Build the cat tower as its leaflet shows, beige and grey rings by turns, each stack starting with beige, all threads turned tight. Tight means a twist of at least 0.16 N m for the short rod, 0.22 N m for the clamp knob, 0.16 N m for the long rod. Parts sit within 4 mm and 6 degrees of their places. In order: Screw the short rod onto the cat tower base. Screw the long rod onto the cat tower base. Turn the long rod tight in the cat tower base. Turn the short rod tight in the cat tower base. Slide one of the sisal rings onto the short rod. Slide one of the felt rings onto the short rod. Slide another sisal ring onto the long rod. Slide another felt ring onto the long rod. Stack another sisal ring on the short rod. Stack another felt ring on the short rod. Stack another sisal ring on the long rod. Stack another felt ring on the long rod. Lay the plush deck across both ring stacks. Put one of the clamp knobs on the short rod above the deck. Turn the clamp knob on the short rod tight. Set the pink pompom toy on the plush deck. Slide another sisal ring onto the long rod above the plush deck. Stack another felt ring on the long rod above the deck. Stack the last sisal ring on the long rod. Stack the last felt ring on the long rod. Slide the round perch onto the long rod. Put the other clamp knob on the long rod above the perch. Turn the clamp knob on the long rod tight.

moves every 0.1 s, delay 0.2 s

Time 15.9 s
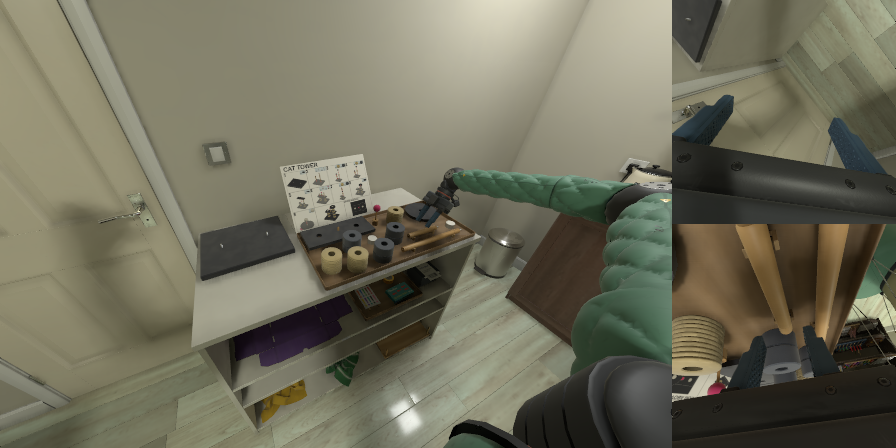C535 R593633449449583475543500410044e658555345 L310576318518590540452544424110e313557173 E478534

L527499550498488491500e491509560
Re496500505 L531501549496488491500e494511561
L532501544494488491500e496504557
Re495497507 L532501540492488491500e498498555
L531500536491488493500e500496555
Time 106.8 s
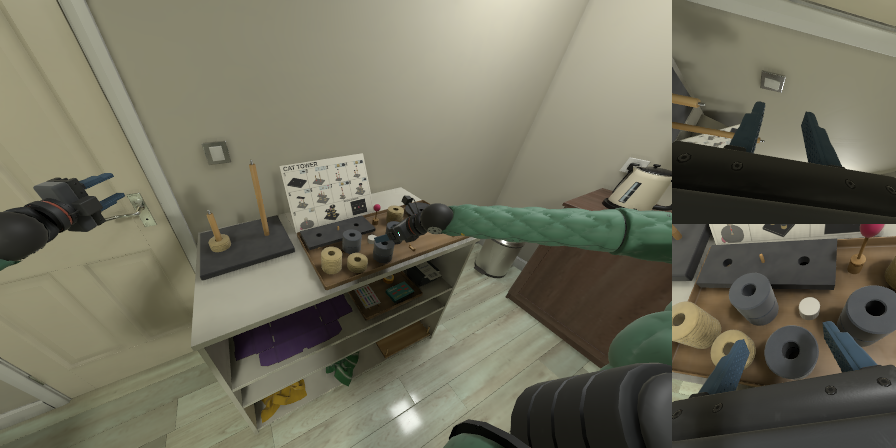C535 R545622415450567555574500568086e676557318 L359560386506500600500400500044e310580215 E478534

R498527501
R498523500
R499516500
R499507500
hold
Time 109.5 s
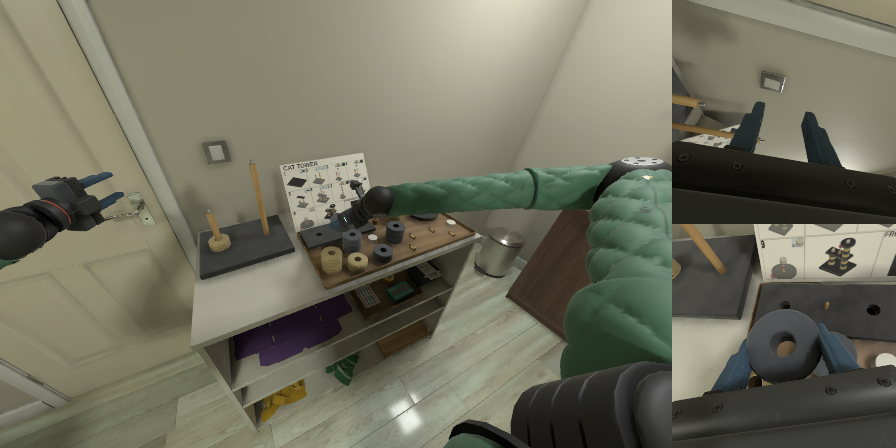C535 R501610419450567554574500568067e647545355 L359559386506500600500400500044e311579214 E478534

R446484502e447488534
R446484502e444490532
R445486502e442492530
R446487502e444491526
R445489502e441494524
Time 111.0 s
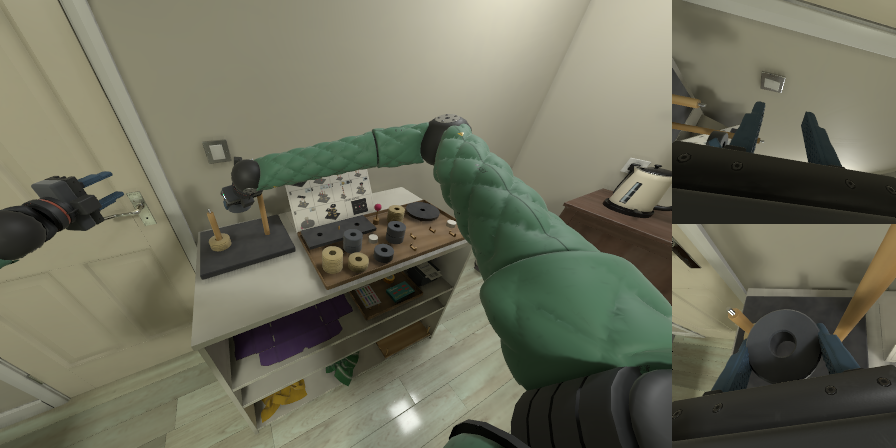C535 R413595424450568554574500568067e565532388 L360559385506500600500400500044e312579214 E478534

R457497502e449507497
R473503501501500501500
R491508500
R501506500
R503502500
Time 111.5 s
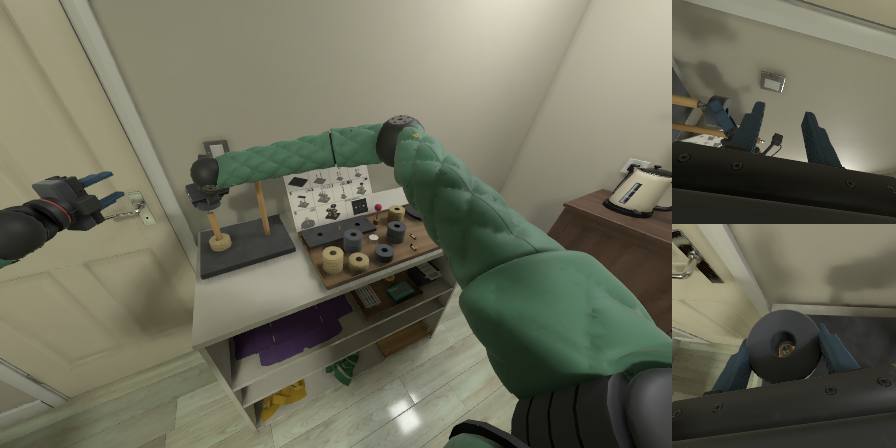C535 R388595425450567555574500568067e541534388 L361559385506500600500400500044e313579214 E478534

R502499499
hold
hold
hold
hold
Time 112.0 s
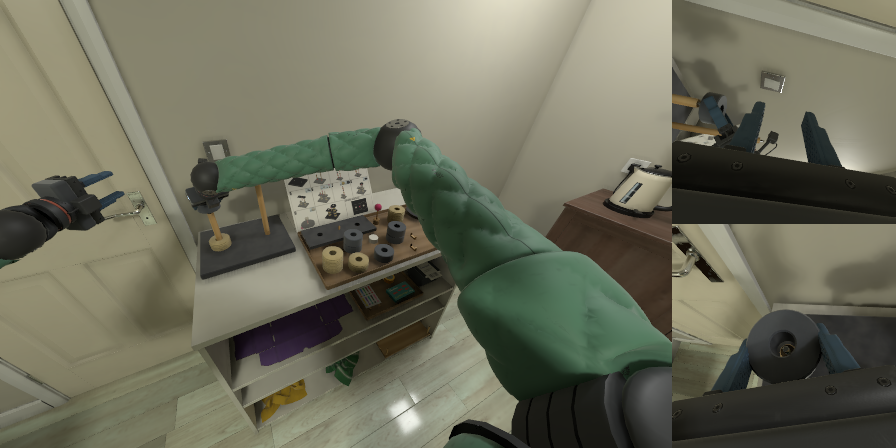C535 R388597425450567555574500568067e541535388 L360559385506500600500400500044e312579214 E478534

hold
R503498500
R504498500
hold
hold
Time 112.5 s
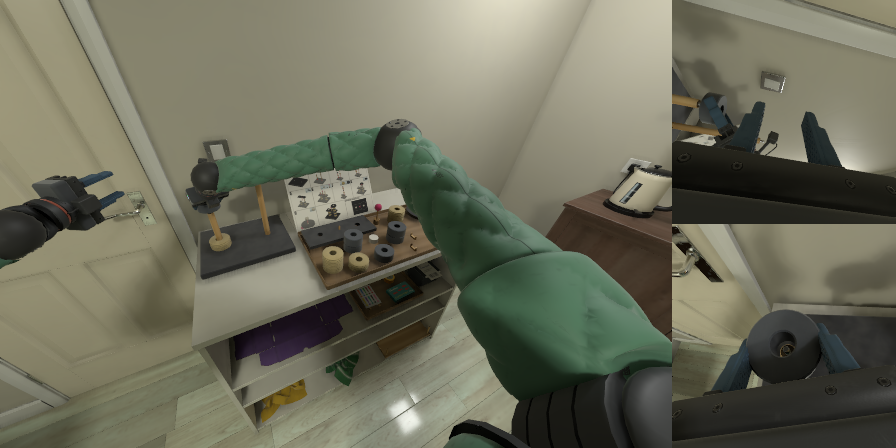C535 R388597426450567555574500568067e541535388 L360559385506500600500400500044e312579214 E478534

R501499499
R499503500
R496507500
R497510500
R500513500
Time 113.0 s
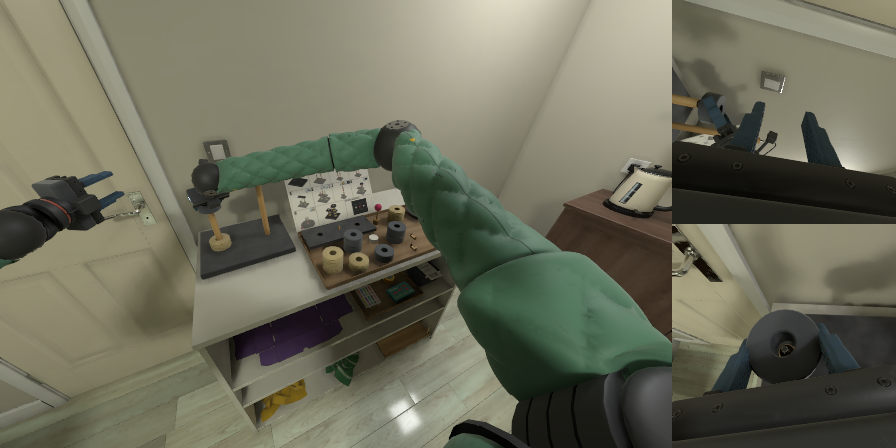C535 R388598426450567555574500568067e540536388 L360559385506500600500400500044e312579214 E478534

R502519500e490513500
R502527499
R501538499
R501547499e487535501
R502546499e487531500
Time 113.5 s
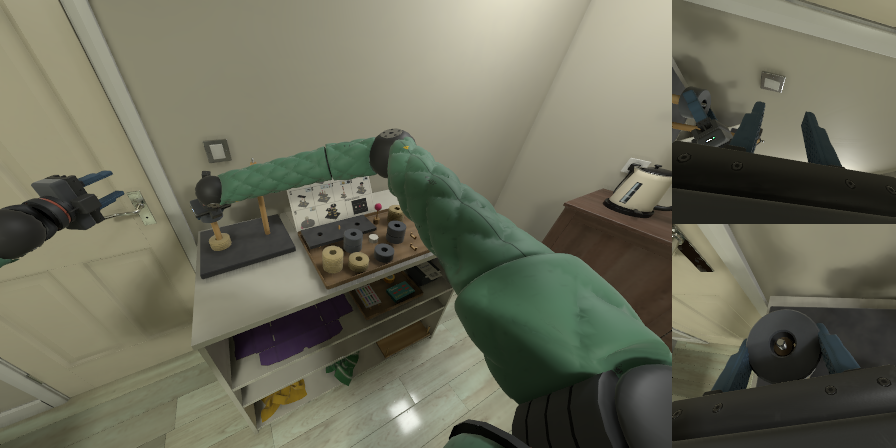C535 R387609426450567555574500568067e539540388 L360559385506500600500400500044e312579214 E478534

R502537499
R502526499
R502515499
R502505499
hold
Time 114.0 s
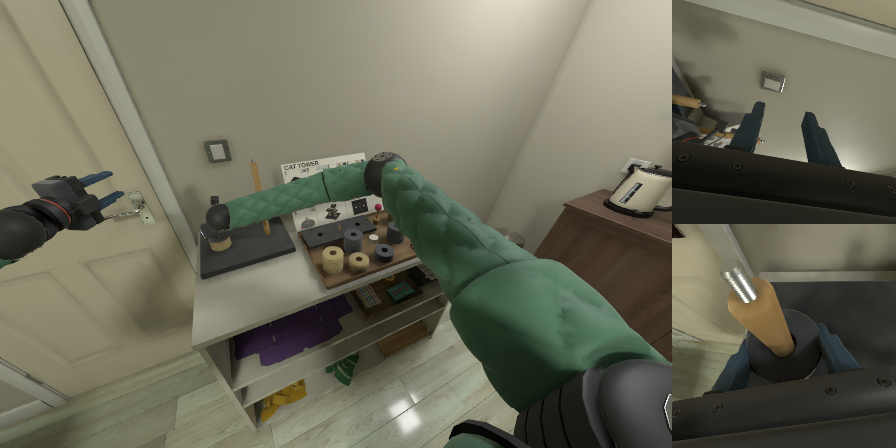C535 R387631426450567555574500568067e536555388 L361559385506500600500400500044e312579214 E478534

hold
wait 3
R500498499
hold
R500499499
hold
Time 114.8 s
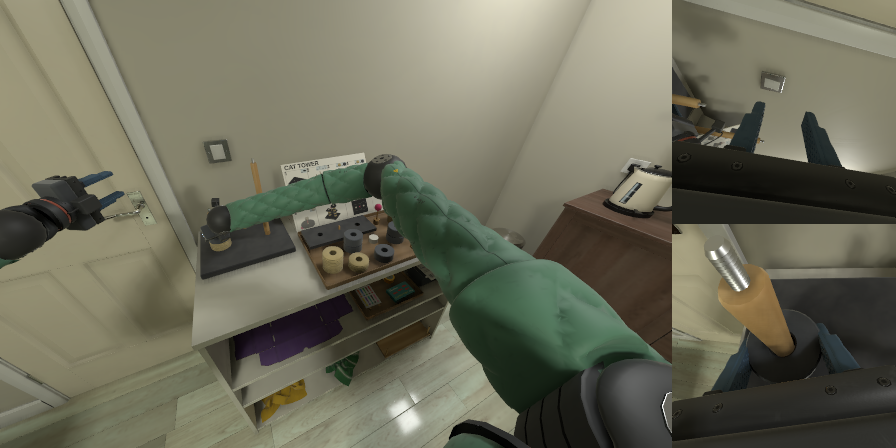C535 R387631426450567555574500568067e536555388 L360559385506500600500400500044e312579214 E478534

hold
R501499499500500500519
hold
hold
hold
hold
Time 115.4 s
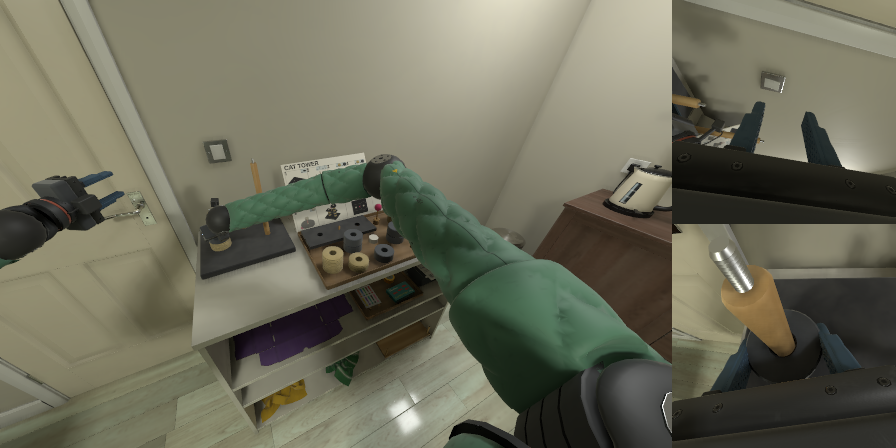C535 R387631426450567555574500568086e536555388 L360559385506500600500400500044e312579214 E478534

hold
R505495497
R510492491
R520487483e513495502
R533483476e525490503
R545483476e534489503
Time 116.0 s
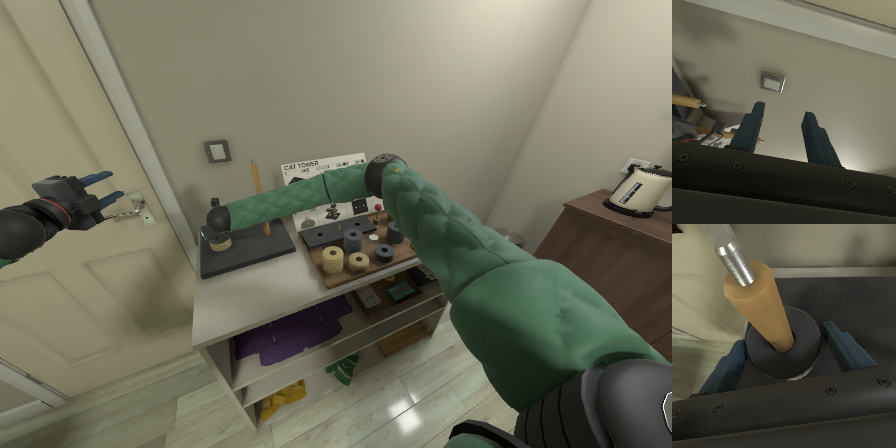C535 R389630423450567555574500568086e540554389 L361559385506500600500400500044e312579214 E478534

R553491482e542496503
R556495488e546498501
R558497490e548499499
R560501490e551502497
R559496492e552499494 Le501503505
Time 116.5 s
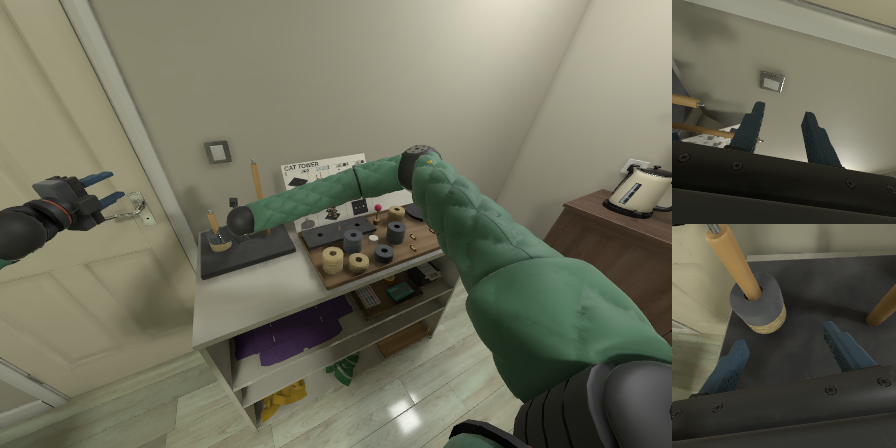C535 R411624415450567555574500568086e560550390 L360559385506500600500400500044e312579214 E478534

R559498491e551499492
R558499491e551502489
R559496491e552500487
R558499491e551500485
R559496492e554500481
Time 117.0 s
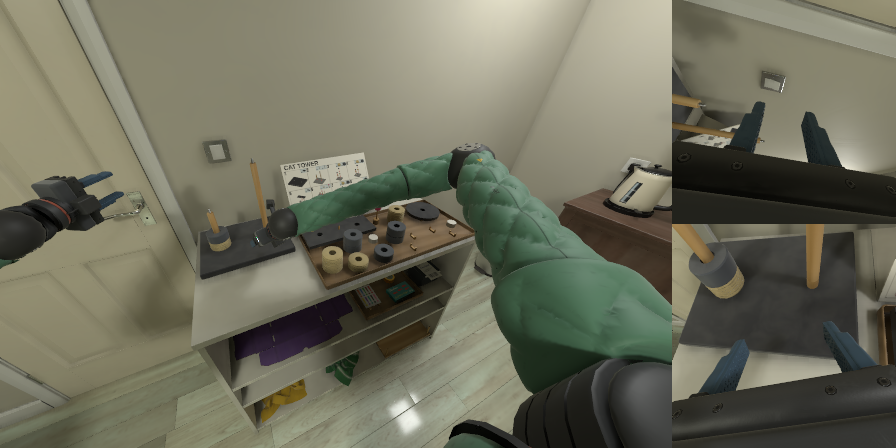C535 R444622409450567555574500568086e596547384 L360558385506500600500400500044e311578214 E478534

R560500491e554503478
R558498491e552503475
R557495491e552500472
R555499491e550504470
R552497492e546502469
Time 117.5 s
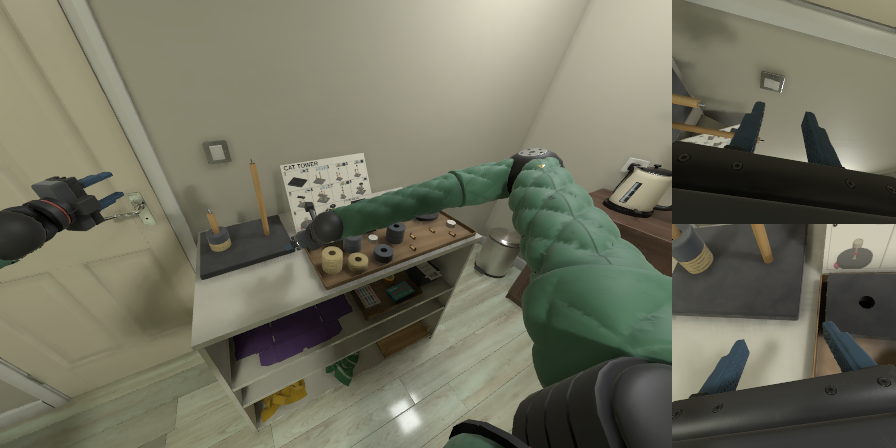C535 R475623405450567555574500568086e626549371 L359559385506500600500400500044e311580214 E478534

R543498494e538502473
R529498496e523501482
R518499497
hold
hold
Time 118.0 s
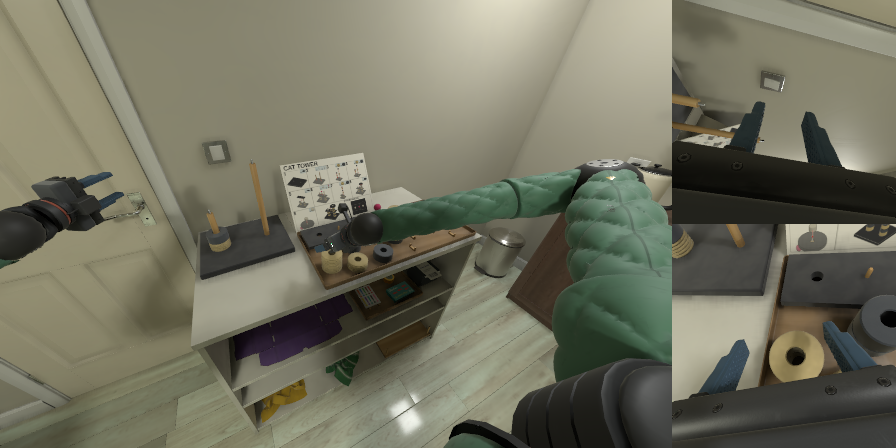C535 R495622402450567555574500568086e643549359 L359559386506500600500400500044e311580214 E478534

hold
hold
hold
R500507499
R500516500
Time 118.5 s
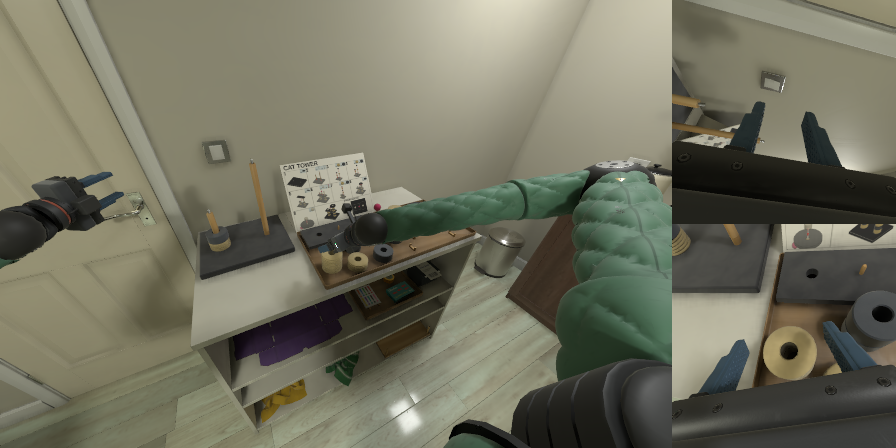C535 R497622401450567555574500568086e645549357 L359559386506500600500400500044e311580214 E478534

R499525501
R498528502e489512510
R499525501e489510510
R500516500e491507507
R500507499
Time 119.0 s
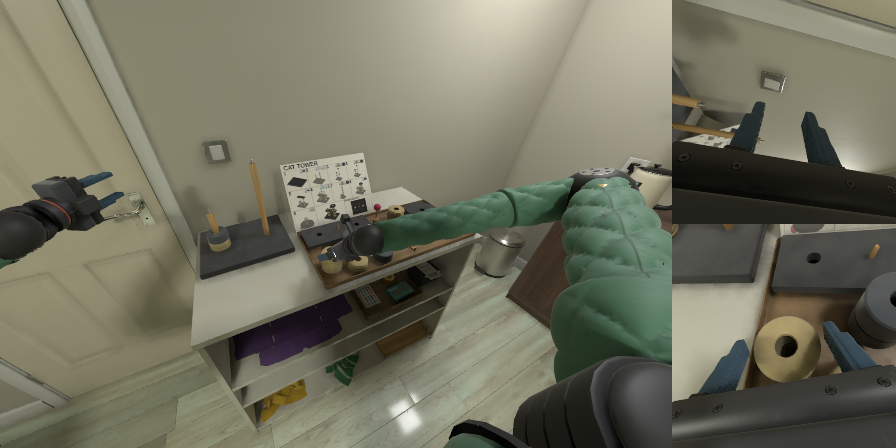C535 R496633402450567555574500568086e643554359 L359559386506500600500400500044e311580214 E478534

hold
hold
R501498499500500500460
R501499499500500500460
R500499499500500500460
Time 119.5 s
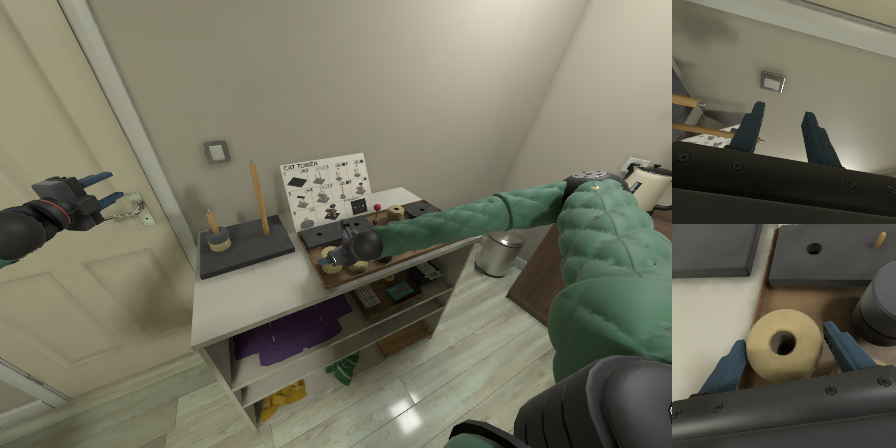C535 R496636402450567555574500568086e642556360 L359559386506500600500400500044e311580214 E478534

R500499499500500500460
R500498500500500500490
R501498500500500500490
R501497499500500500490
R501491499
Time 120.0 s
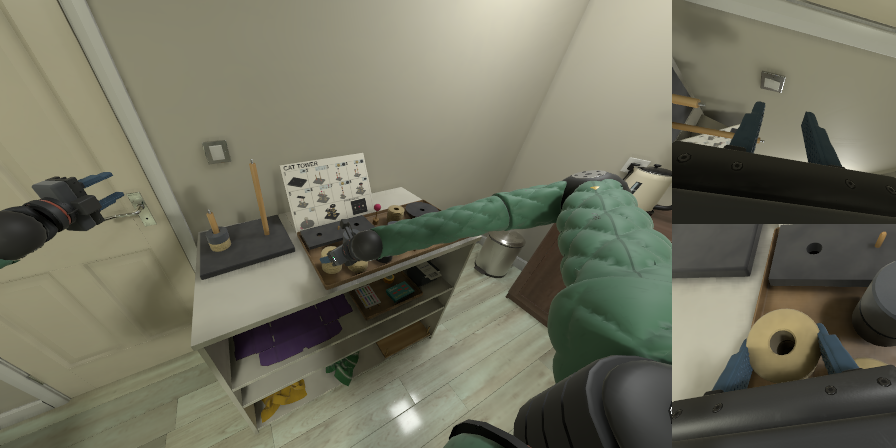C535 R496636403450567555574500568066e642556360 L359559386506500600500400500044e311580214 E478534

R500480499
R499465500e499485500
R497453502e497476501
R489448506e490475506
R480449511e483475512
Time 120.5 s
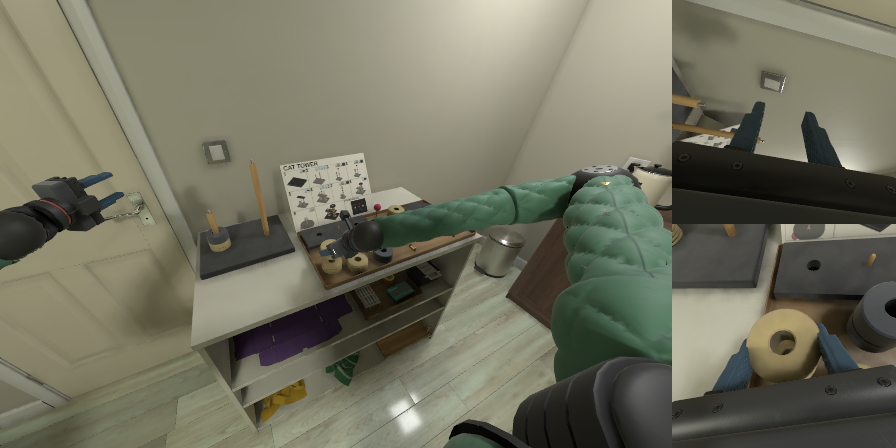C535 R496626403450567555574500568066e643553359 L359559386506500600500400500044e311580214 E478534

R473455517e473476518
R468457521e467477521
R465458521e463477522
R465460520e463476520
R467460520e463477518
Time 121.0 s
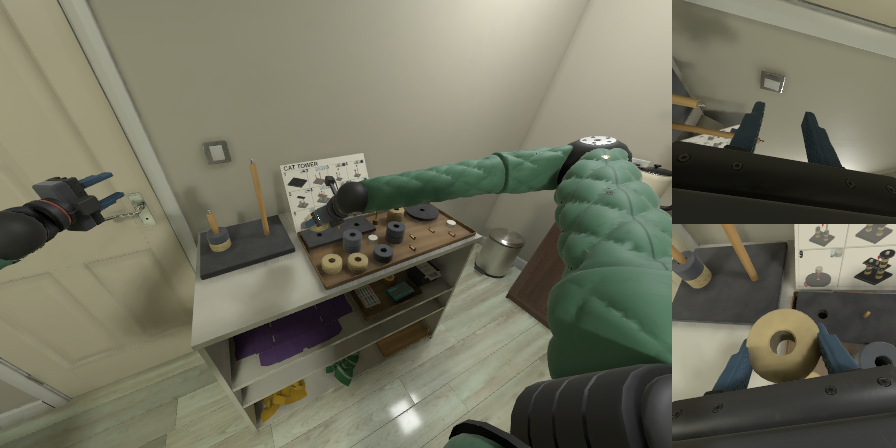C535 R481600412450568554574500568066e631536367 L359560386506500600500400500044e311580214 E478534

R467459521e464476516
R467460521e463478515
R466460521e462479514
R466461521e460480513
R466462521e460482512
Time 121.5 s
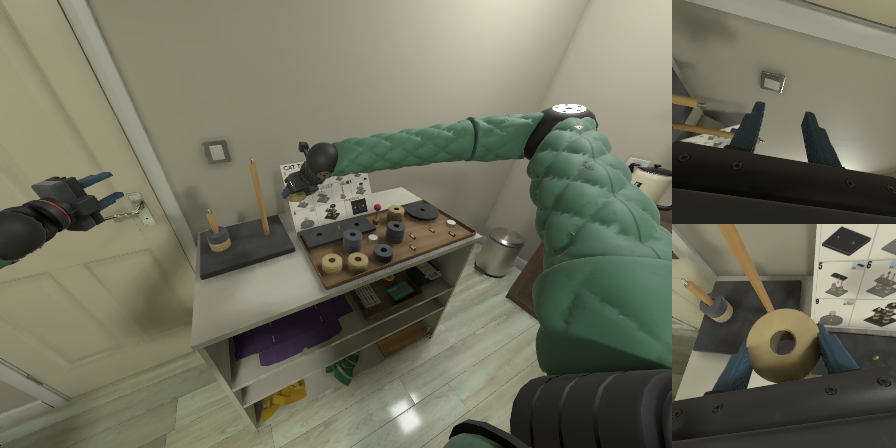C535 R464581423450568554574500568066e617526372 L359559385506500600500400500044e311580214 E478534

R464461522501500501500e457484512
R465463522e457485511
R464466523e455487510
R463470524e453490510
R461479524e450496511
